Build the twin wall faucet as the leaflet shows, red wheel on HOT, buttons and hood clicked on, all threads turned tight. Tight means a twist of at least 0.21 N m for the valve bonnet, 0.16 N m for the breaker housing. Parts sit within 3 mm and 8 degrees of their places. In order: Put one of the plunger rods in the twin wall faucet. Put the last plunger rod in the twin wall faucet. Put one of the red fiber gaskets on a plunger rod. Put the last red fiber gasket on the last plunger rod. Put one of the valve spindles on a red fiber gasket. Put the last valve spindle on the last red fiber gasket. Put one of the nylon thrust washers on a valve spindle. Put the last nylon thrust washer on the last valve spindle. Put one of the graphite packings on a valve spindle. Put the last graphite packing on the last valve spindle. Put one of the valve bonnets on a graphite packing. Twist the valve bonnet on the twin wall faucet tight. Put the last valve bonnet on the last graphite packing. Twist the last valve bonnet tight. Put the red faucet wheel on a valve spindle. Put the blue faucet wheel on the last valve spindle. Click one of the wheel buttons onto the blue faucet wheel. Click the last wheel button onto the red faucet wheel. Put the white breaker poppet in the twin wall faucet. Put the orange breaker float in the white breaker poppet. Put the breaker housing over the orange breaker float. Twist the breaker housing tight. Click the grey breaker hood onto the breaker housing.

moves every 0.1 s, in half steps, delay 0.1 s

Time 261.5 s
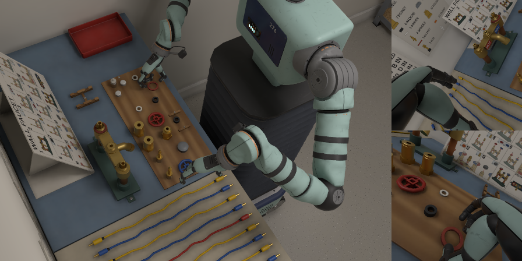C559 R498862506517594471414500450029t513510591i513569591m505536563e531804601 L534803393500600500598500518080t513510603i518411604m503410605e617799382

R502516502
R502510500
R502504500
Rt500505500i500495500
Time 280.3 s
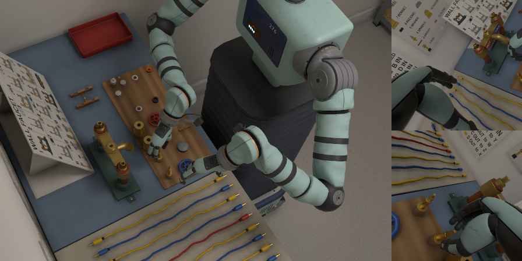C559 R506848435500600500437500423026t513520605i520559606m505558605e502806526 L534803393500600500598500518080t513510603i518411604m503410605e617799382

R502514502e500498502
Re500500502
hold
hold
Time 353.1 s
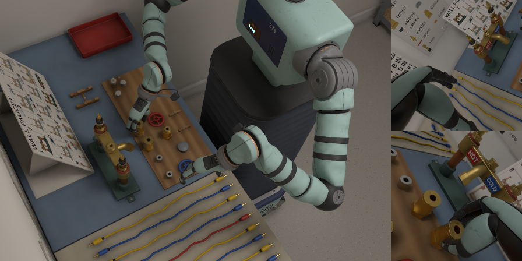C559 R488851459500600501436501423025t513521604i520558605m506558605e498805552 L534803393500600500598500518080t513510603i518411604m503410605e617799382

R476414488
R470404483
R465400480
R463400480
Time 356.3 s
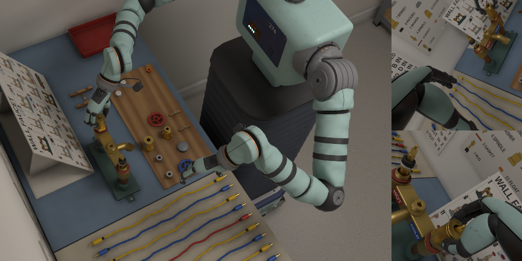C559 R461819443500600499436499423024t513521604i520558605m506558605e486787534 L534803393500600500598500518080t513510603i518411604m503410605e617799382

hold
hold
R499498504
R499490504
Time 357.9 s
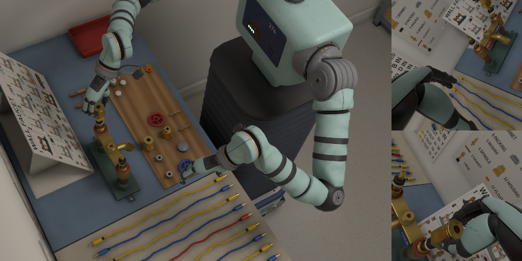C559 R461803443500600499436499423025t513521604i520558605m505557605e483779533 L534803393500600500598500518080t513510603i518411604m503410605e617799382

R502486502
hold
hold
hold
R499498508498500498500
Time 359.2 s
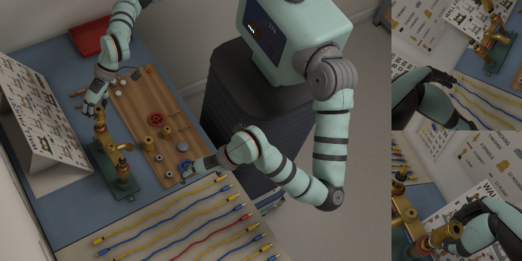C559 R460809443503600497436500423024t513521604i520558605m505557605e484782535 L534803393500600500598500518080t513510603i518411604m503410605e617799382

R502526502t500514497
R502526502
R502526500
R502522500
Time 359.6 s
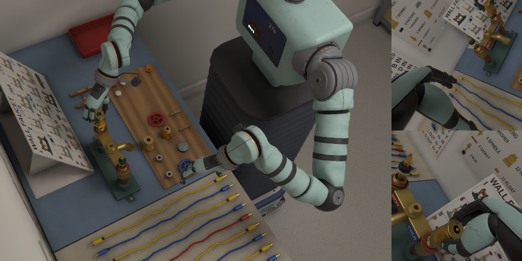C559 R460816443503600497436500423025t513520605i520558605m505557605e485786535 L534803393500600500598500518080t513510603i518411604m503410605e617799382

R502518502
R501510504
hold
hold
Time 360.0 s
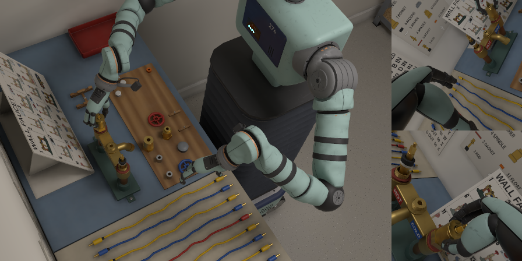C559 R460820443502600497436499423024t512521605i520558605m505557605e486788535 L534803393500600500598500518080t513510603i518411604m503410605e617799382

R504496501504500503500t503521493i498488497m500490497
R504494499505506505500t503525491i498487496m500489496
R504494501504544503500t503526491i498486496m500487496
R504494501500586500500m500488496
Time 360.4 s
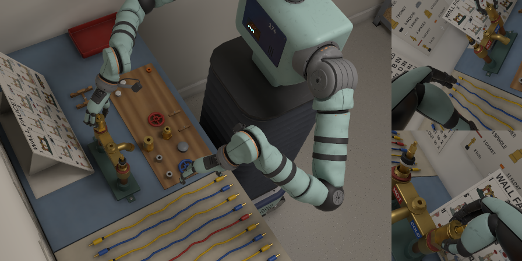C559 R460820443501600500435500424024t512521604i520558605m505557605e486787534 L534803393500600500598500518080t513510603i518411604m503410605e617799382

R502494500500604500500t504524492
R502494500502606500500t503518495i499490497m500491497
R502494500502608502500t501506499i500497499m500497499
R504494501502600502500t501500500i500501500m500501500
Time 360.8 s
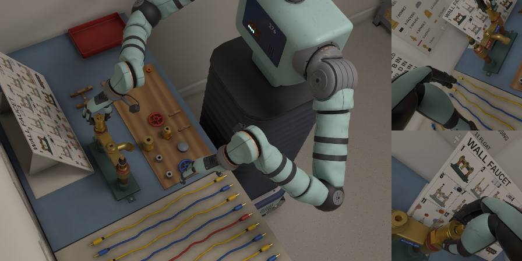C559 R461820443502600500401502486024t511521605i520557605m505557605e492790520 L534803393500600500598500518080t513510603i518411604m503410605e617799382

R504496501502562502500t501500500i500502500m500502500
R504496501500514502500t501499500i499502500m500502500
R501496504500458502500t500498500i499502500m500501500
R501496506500414502500t500496499i500503500m500502499e444488584
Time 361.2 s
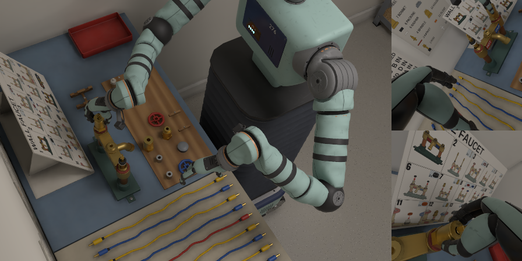C559 R461820443501600500405501531028t511520605i520560605m505561606e500791508 L534803392500600500598500518080t513510603i518411604m503410605e617799382

R501496506500394500500i500503500
R501496504500390498500t500498500i500501500m500501500
R500496502498390500500t501499500i500499500
R500496502498390500500i500499500
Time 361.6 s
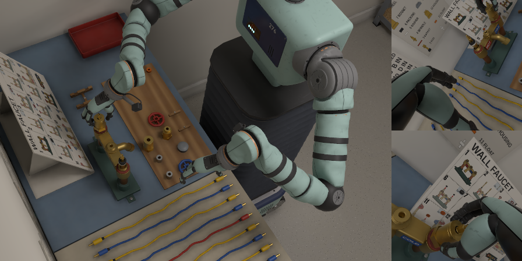C559 R461820443500600501409501459034t511516604i520563605m505563605e489788526 L534803393500600500598500518080t513510603i518411604m503410605e617799382

R500496502498390498500
R500496502498390498500t501501500
R500494502498390500500
R497494504498390500500t500502500i500498500m500497499
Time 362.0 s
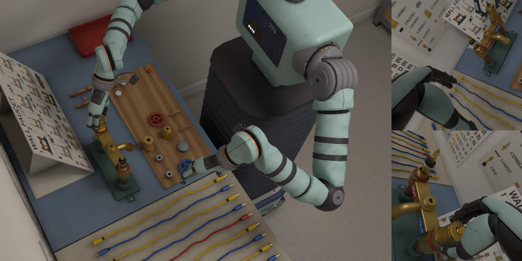C559 R461820443500600501470501405034t512516604i520562605m505563606e485784536 L534803393500600500598500518080t513510603i518411604m503410605e617799382

R498494502498392498500t500504500i500496500m500494499
R502494500498398498500t500504500i500496500m500495500
R504494499498436498500t500504500i500501500m500501500
R504496501498486500500t501500500i500499500m501500500
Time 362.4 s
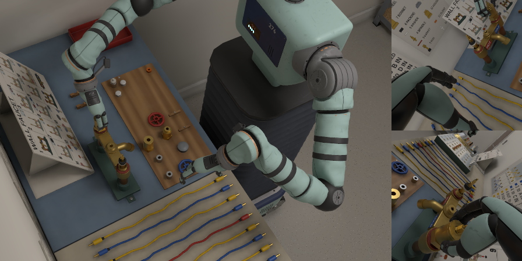C559 R460820443500600500549500413028t513519604i520559605m505559605e485779524 L534803393500600500598500518080t513510603i518411604m503410605e617799382

R501496504500544500500t501517496i499492498m500493497
R501496504502590500500t503533487i498483495m499484494
R503496505500606500500t506542479i497479492m499480491e495522570
R504496503498610500500
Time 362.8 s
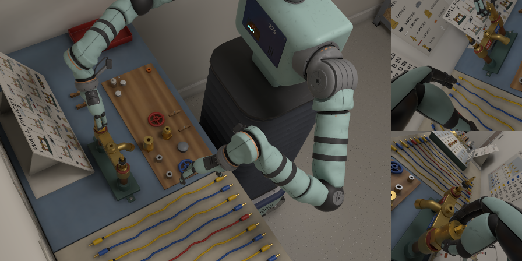C559 R460820443500600501525501403024t512521604i520557605m505557604e484781530 L534803393500600500598500518080t513510603i518411604m503410605e617799382

R504496501498610500500i498478492m499479491
R504496501498610502500t506537482i498480493m498480491
R502496500498610502500t505532486i498483495m499483493
R502496500498610500500t505527490i497486496m501487495
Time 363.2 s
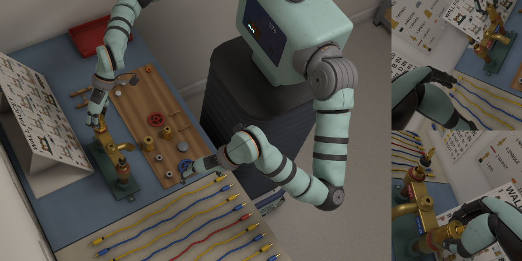C559 R461820443501600501445501416022t511522604i521557605m503557605e484783536 L534803393500600500598500518080t513510603i518411604m503410605e617799382

R502496500500610500500t504521493i498488497m502489496
R502496500500610502500t503515496i498492498m501493498
R502494500502610502500t501505499i499497499m500497499
R502494500502604500500t499500500i500501500m499500500
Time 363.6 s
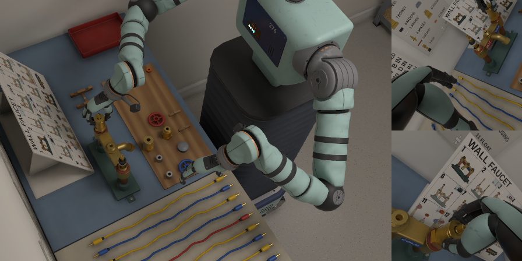C559 R461820443501600499401501485024t512521604i521558605m504557605e489786522 L534803393500600500598500518080t513510603i518411604m503410605e617799382

R504496501502564502500m499501500
Rt500500499i500502500m499502500
R501496504500504502500t501498500i500502500m500502500
Rt501496500i500504500m500503500
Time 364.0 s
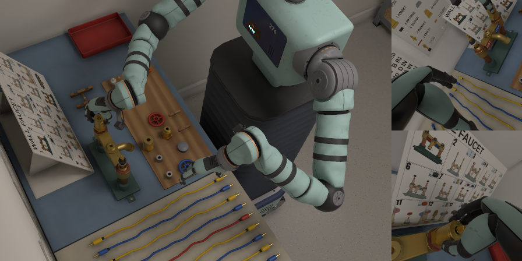C559 R461820443501600500406501533027t511520604i521560605m503560605e497787509 L534803392500600500598500518080t513510603i518411604m503410605e617799382

R501496504500494500500
R502496502500454500500t500497500i500501500m500501500
R500496502500412500500t501499500i499499500m501499500
R499498504498394500500m502499500
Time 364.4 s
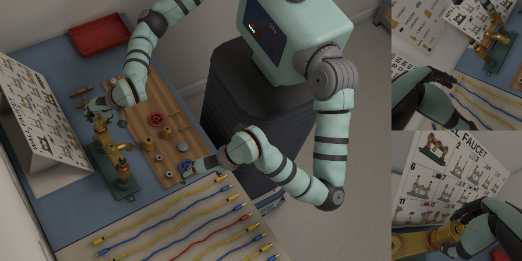C559 R461820443500600500402500519034t512516604i521563605m503563605e494787512 L534803393500600500598500518080t513510603i518411604m503410605e617799382

R501498506498390500500
R501496506498390500500m501500500
R501496504498390500500t500501500
R502496502498390500500
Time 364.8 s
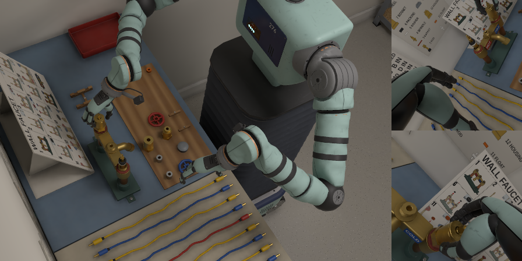C559 R461820443500600501419501441033t513516604i520562605m505562605e486785531 L534803393500600500598500518080t513510603i518411604m503410605e617799382

R500496502498390500500
R498494502498390498500
R498494502498392498500t500502500i500497500m500497500
R500496500498392500500t500504500i500495500m500495500
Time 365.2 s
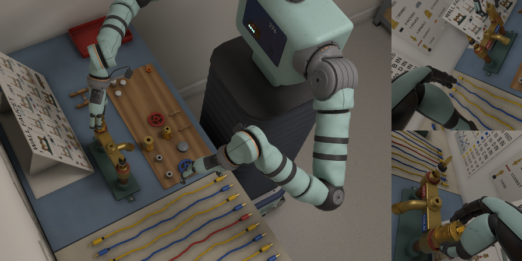C559 R461820443500600501490501400033t513517604i520562605m505562605e484781535 L534803393500600500598500518080t513510603i518411604m503410605e617799382

R502494500498398500500t500504500i500495500m500495500
R504494501498436498500t500504500i500496500m500496500
R504496503498486500500t500508499i499496499m500496498
R501496504500544502500t502525492i498489497m500489495
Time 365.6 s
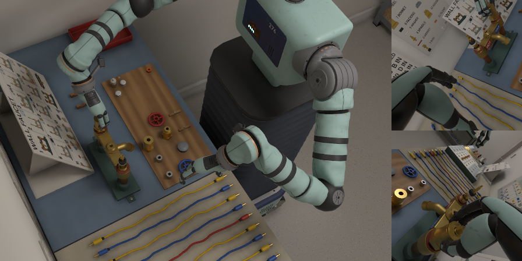C559 R461820443501600500555499417027t513518605i520557606m505558606e485777522 L534803393500600500598500518080t513510603i518411604m503410605e617799382

R499496504502588500500t504539482i498483494m499483492
R499496504500606500500i498483493
R502496502498610500500t504536483i498482493m499482492e494506550
R504496501498610500500t503532486i497483494m501483493
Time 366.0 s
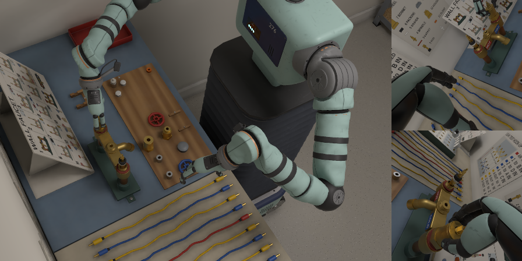C559 R461820443500600501504501400023t513521604i521556605m504557605e483780534 L534803393500600500598500518080t513510603i518411604m503410605e617799382

R502496500498608500500t502527490i497486496m501486495
R502496500498608500500t502523493i497488497m501488496
R502496502500610500500t503518495i498490498m500490497
R502496502502610502500t502514496i499492498m500492497
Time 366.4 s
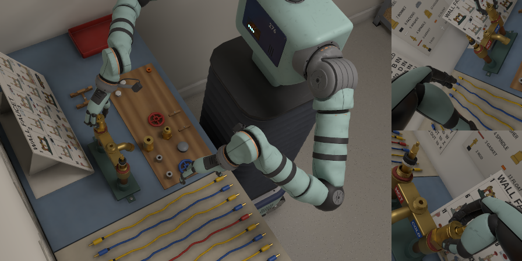C559 R461820443501600500429501429023t512521604i520557605m505558605e484781534 L534803393500600500598500518080t513510603i518411604m503410605e617799382

R502496502502610502500t502509498i499495499m500494498
R502496502500610500500t500503499i499498499m500498499
R504496503502602500500t499500500i499500500m500501500
R504496503504564503500t499500500i500501500m500501500
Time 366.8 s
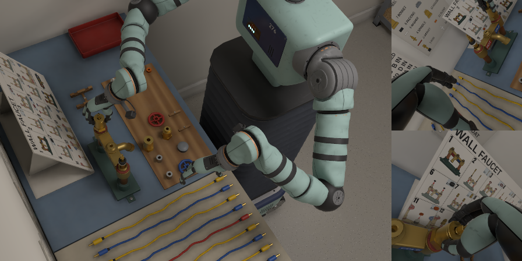C559 R460820443501600498400501506025t512520604i521557606m505558605e490784517 L534803393500600500598500518080t513510603i518411604m503410605e617799382

R504498503502514502500t500499500i500502500m500502500
R503498505500458500500t501498500i500502500m500502500
R501498504500414500500t501495500i500505500m500504500
R501498504500394502500t501497500i499504500
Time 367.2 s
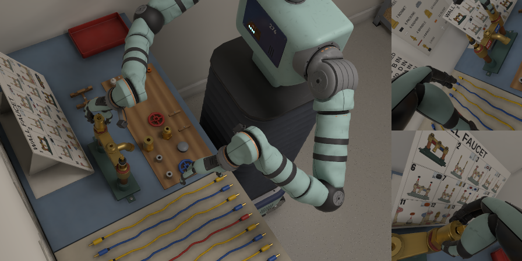C559 R461820443501600499402501519030t511518604i521560606m505561606e492784514 L534803393500600500598500518080t513510603i518411604m503410605e617799382

R501498504500390500500i499501500m500501500
R499496504500390500500t501500500m500499499e472480576
R500496502500390500500
R500496502498390500500t500501500
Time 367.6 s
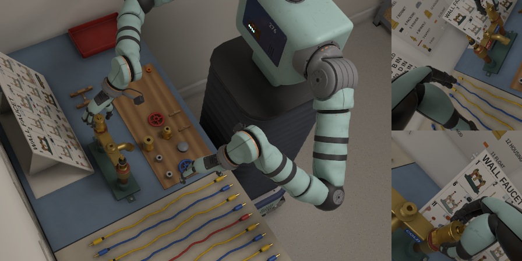C559 R461820443500600501419500441035t512516604i520563606m505563606e484782531 L534803393500600500598500518080t513510603i518411604m503410605e617799382

R499496504498390498500
R497496504498390498500
R498494502498392500500t500502500i500496499m500498500
R500494500498392500500t500505500i500494499m500496500
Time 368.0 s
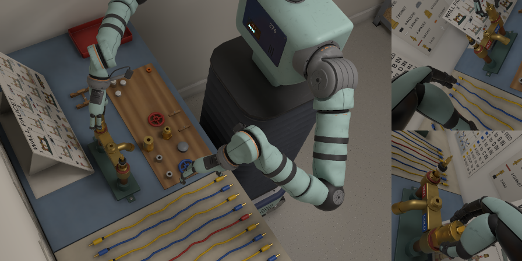C559 R461820443500600501490501400033t513516604i520562606m505563605e482779536 L534803393500600500598500518080t513510603i518411604m503410605e617799382

R502496500498398498500i500494500
R504496501498436498500t500504500i500501500m500496500
R504494501500486500500t500507499i500498500
R502496502502544500500t502524492i499490497m500491497
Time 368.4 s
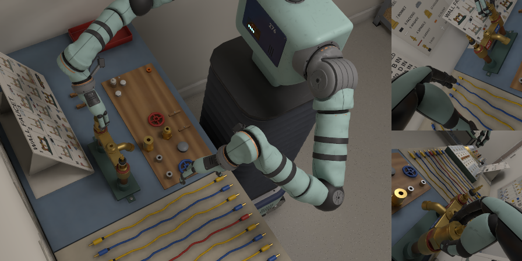C559 R461820443500600499555499417027t513518605i520558606m505559605e485776522 L534803393500600500598500518080t513510603i518411604m503410605e617799382

R499498504502588500500t504538482i498481493m500484492
R501496504500606500500t505541479i498480492m499482491
R504496503498608500500t505538481i497480493e492502549
R504496501498608500500t505535483i496481493m499482492
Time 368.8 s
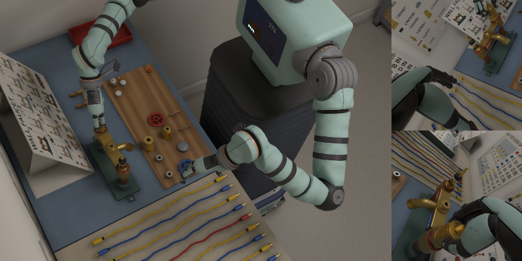C559 R460820443500600501504501400023t512522604i521557605m505558604e482777534 L534803393500600500598500518080t513510603i518411604m503410605e617799382

R502496500498610500500t506531487i496483495m501484494
R502496500500610502500t506527490i498486496m502487496
R502496500500610502500t505523492i498487496m501489496
R502496500500610500500t504519494i498489497m500491497
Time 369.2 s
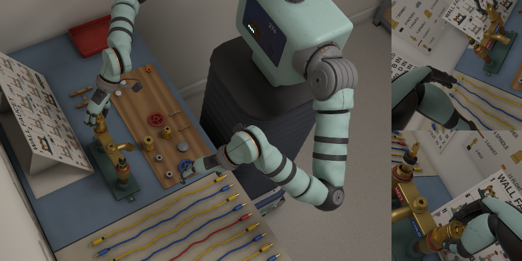C559 R461820443501600500429501430023t512522604i520558605m505558605e482778535 L534803393500600500598500518080t513510603i518411604m503410605e617799382

R502496500502610500500t503513497i498493498m500494498
R502496500502610500500t500505499i500497499m500498499
R502496500502602502500t499500500i501500500m500501500
R502496502504562503500t500500499i500501500m500501500
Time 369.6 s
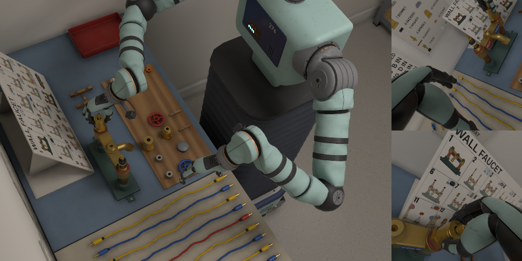C559 R461820443501600498400502506025t512520604i520558605m505558605e488780518 L534803393500600500598500518080t513510603i518411604m503410605e617799382

R504496503504514501500t501499499i500502500m500502500
R501496504502458500500t501498500i500503500m500502500
R501496506500414500500t501495500i500504500m500504500
R501498506500394500500t501496501e462492587
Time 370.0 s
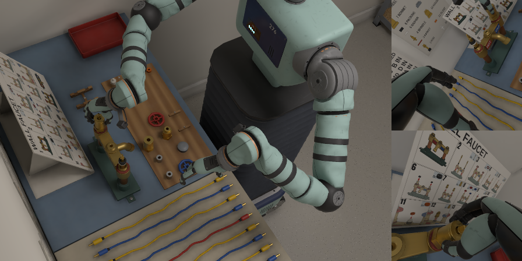C559 R461820443500600500402500519029t512519604i521560605m505562605e490780514 L534803393500600500598500518080t513510603i518411604m503410605e617799382

R501498504500390500500t501498500i499501500m500501500
R501496504500390500500i499499500m500498500
R500496502498390500500t500501500
R500496502498390500500
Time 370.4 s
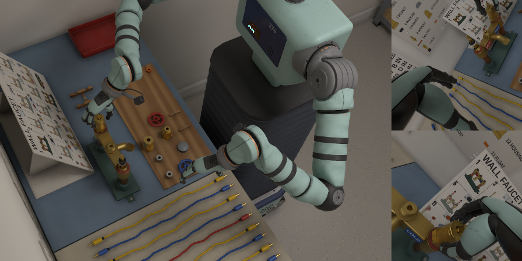C559 R461820443500600501419501441035t513516604i520563605m505564605e483779532 L534803393500600500598500518080t513510603i518411604m503410605e617799382

R499496504498390500500
R497496504498390498500
R498496502498390498500t500502500i500497500m500497500
R498496500498390500500t500504500i500495500m500495500
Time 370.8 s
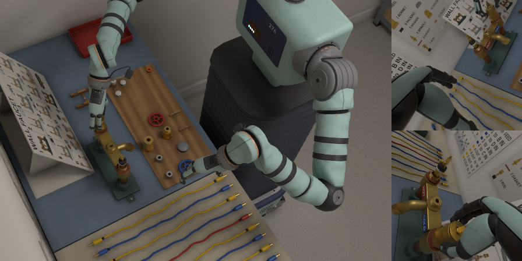C559 R461820443500600501490501401033t513516604i520562605m505562605e482777536 L534803393500600500598500518080t513510603i518411604m503410605e617799382

R502496500498398500500t500504500i500495500
R504496501498438498500t500504500i500496500m500496500
R504496501498478500500t500507499i499496499m500497499
R504496503500496500500t502525492i499489497m500490496
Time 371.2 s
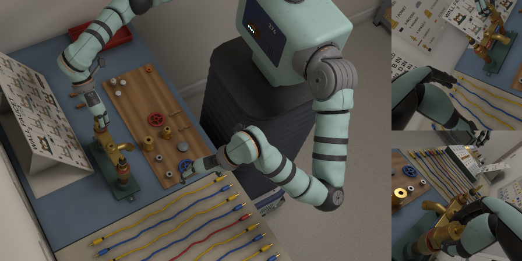C559 R461820443500600499555499417027t513518605i520558606m505558605e484775523 L534803393500600500598500518080t513510603i518411604m503410605e617799382

R503496505t503539482i498482493m500484492
Rt504539481i498482493m500483492
R502496500500508500500t503536483i497482493m499482492
R502496500502548500500t503533486i497484495m499483493
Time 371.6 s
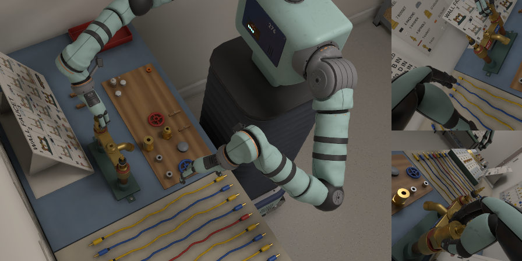C559 R461820443501600499557499418023t513521604i521556605m506557605e484775522 L534803393500600500598500518080t513510603i518411604m503410605e617799382

R502496502502588500500t502528489i498487496m499486495
R502496502500606500500t501523492i498489497m500489496
R502496502498610500500t501518495i499492498m500492497
R502496502498608500500t501513497i499494499m500494498
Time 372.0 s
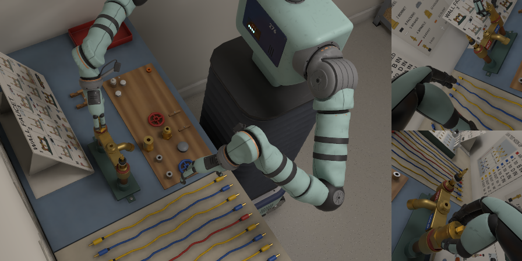C559 R461820443500600501504501400023t513520604i521556605m505557605e482776534 L534803393500600500598500518080t513510603i518411604m503410605e617799382

R504496503498608500500t501511498i499495499m500495499e501502492
R502496502500610500500t501510498i499496499
R502496502500610502500t502509498m500494498
R502496502500610502500t502511498i499494499m500493498
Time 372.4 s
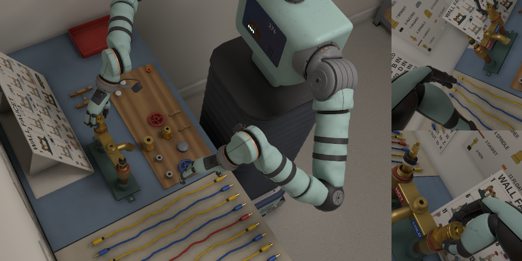C559 R461820443502600500429501430025t512520605i520557606m505558606e481775534 L534803393500600500598500518080t513510603i518411604m503410605e617799382

R502496502500610502500t502509498i499495499m500494498
R502496502502610500500t500503500i500498500m500498500
R502496502502604500500t499500500i500501500m500501500
R504496503504564503500t500499500i500502500m500502500
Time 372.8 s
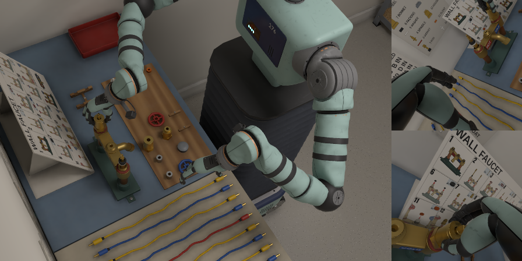C559 R460820443501600499400501505025t512520605i521557606m505558606e487777518 L534803393500600500598500518080t513510603i518411604m503410605e617799382

R504496503504514503500t500498500i500502500m500502500
R501498506500458500500t500497500i500502500m500502500e483498534
R501498506500412500500t500496500i500503500m500503500
R501498506500394500500i500503500
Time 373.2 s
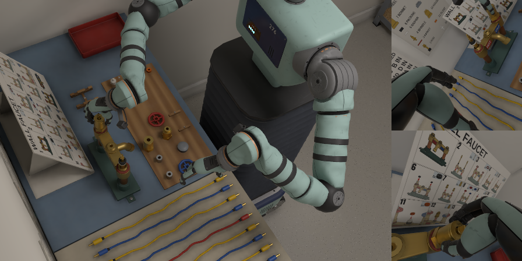C559 R461820443500600500402501519030t512518605i521560606m505562606e488777514 L534803393500600500598500518080t513510603i518411604m503410605e617799382

R501498504500390500500t501499499i499502499m500500499
R500496502498390500500
R500496502498390500500t501501500i499500500
R500496502498390500500
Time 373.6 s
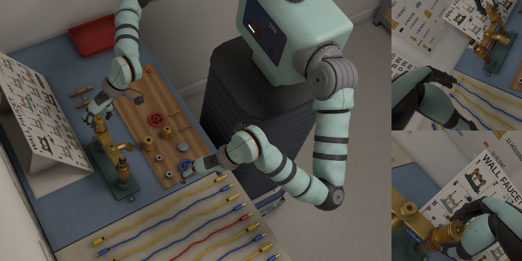C559 R461821443500600501419501441034t512516604i520563605m505563605e482777532 L534803393500600500598500518080t513510603i518411604m503410605e617799382

R499496504498390500500
R499496504498390500500
R498494502498390500500t500503500i500496500m500497500
R498494500498390498500t500505500i500494500m500495500
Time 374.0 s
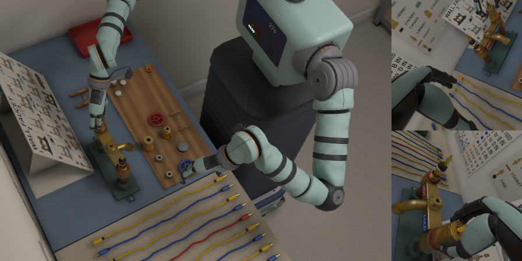C559 R461821443500600501490501401034t513516605i520563606m505563605e481775537 L534803393500600500598500518080t513510603i518411604m503410605e617799382

R502496500498398498500t500505500i500494500
R504496501498438500500t500505500i500499500m500495500
R504496501500486500500t501516496i499492498m500494498
R501496504502542500500t502532488i498485495m500488495
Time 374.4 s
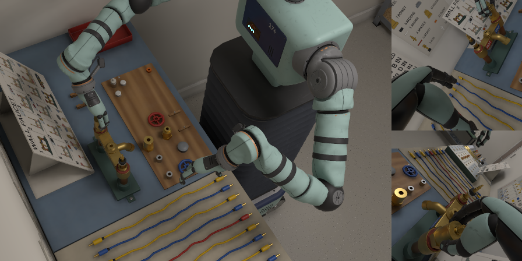C559 R461820443500600499555499417027t513518605i520558606m505558605e484774523 L534803393500600500598500518080t513510603i518411604m503410605e617799382

R501496504500588500500t503538482i498482493m499486493
R501496504498608500500t504533485i498484494m499487494
R502496502498610500500t504531488m499486495
R504496501498608500500t504527490i498484495m500487495
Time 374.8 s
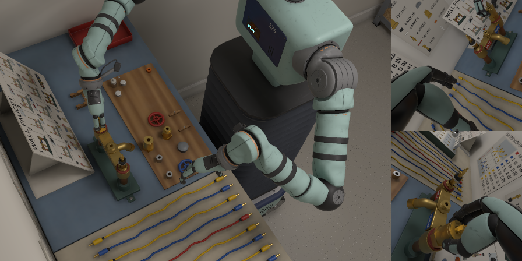C559 R461821443500600501504501400023t512522604i520557605m505558605e481775535 L534803393500600500598500518080t513510603i518411604m503410605e617799382

R504496501498608500500t504524492i498485496m500488496
R502496500498610500500t504520493i498488497m501489496
R502496500500612500500t504517495i498489498m500491497
R502496500500612500500t504515496i498491498m500492498
